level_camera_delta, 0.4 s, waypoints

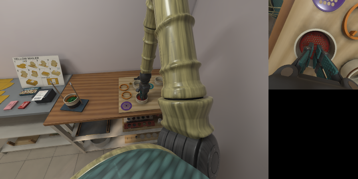R 79 636 583, -1 100 0, -41 0 91, 10. Base. Head -44 43. Camera 677, 0 68 73, 100 0 0

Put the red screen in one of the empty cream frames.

R499500501500500500515 B500500500
